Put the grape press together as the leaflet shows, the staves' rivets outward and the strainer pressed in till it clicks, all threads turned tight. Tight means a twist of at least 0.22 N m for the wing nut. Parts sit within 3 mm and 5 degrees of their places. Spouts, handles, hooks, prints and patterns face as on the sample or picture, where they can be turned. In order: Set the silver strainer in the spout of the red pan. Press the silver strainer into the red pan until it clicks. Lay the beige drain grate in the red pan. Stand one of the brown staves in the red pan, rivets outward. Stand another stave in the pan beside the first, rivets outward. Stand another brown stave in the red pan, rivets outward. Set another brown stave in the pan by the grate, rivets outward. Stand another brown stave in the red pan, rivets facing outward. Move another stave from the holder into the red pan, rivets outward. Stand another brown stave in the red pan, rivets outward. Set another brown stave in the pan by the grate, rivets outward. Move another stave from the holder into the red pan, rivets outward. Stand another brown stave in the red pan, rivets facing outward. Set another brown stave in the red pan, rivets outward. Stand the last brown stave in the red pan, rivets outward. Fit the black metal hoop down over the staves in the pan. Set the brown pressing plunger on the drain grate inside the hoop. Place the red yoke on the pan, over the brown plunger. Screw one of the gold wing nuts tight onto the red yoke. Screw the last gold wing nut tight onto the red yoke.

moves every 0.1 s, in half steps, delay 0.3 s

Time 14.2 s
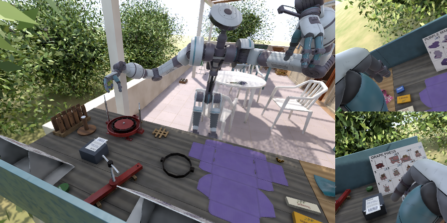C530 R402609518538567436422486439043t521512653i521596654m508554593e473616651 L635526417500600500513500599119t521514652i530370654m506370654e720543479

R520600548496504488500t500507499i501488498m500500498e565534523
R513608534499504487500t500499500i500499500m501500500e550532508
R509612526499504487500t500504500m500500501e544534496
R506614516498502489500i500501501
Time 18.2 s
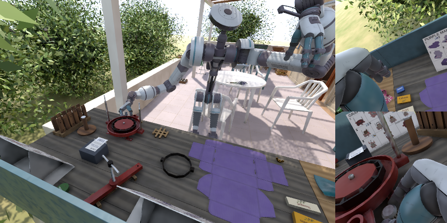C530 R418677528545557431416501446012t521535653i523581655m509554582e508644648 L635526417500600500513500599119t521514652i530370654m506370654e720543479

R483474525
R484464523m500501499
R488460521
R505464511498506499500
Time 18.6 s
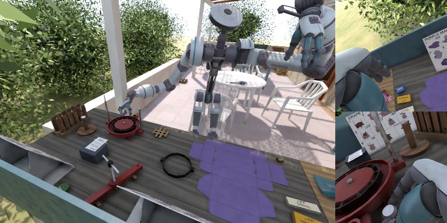C530 R416674532545557431416501446012t521535653i523581655m509555580e507643650 L635526417500600500513500599119t521514652i530370654m506370654e720543479

R521470498500512500500
R534472489500522500500
R538468487500530500500
R542470488500536500500
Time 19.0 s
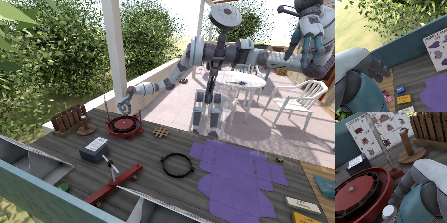C530 R414667535544556430415501447012t521535653i523581655m509556579e506640653 L635526417500600500513500599119t521514652i530370654m506370654e720543479

R541468487500536500500
R539468486500536500500
R537468485500536500500
R540470484500534500500
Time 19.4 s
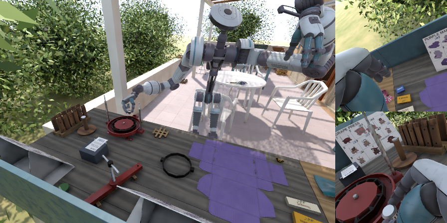C530 R422660532527557422405501468012t521535653i523581655m509556579e518642658 L635526417500600500513500599119t521514652i530370654m506370654e720543479

R540476484502534501500t503514497
R536494486502530501500
R528514488500524500500e574528442
R516530491500514500500e535506488
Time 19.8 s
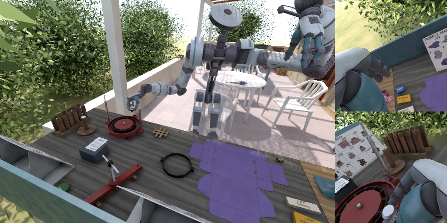C530 R429654530509557418400501490012t521535653i523581655m509556579e537652649 L635526417500600500513500599119t521514652i530370654m506370654e720543479

R504534498500506500500e513496506
R499522502e504496505
Re502498501
hold
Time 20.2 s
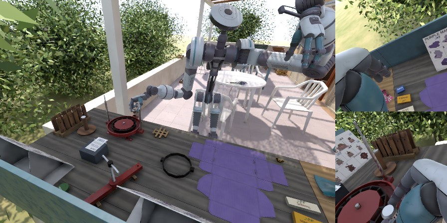C530 R434657527493557418400500508013t522535653i523581655m509556579e553659638 L635526417500600500513500599119t521514652i530370654m506370654e720543479

R501500498
hold
R499508502501502498500
R497514505
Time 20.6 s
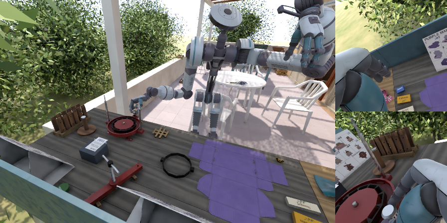C530 R434659528493557418400500509013t522535653i523581655m509556579e553658638 L635526417500600500513500599119t521514652i530370654m506370654e720543479

R498516503500502500500
R500512500
R501508498
hold
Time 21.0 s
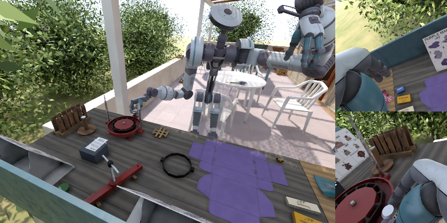C530 R433661528493558419400501509013t522535653i523581655m509556579e554658638 L635526417500600500513500599119t521514652i530370654m506370654e720543479

hold
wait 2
R499502502
hold
R499504502
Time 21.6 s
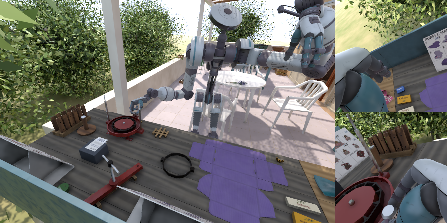C530 R433662528492557419400501510013t522535653i523581655m509556579e555658637 L635526417500600500513500599119t521514652i530370654m506370654e720543479

R500504500
R500506500
R500508500
R500508500
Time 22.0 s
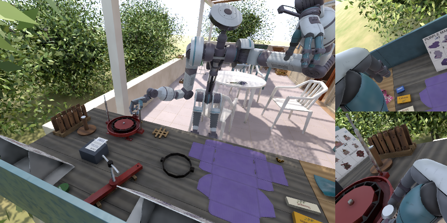C530 R433663528492557419400501510013t522535653i523581655m509556579e555658637 L635526417500600500513500599119t521514652i530370654m506370654e720543479

R500508500e495496514
R500510500e490492522
R500510500
hold
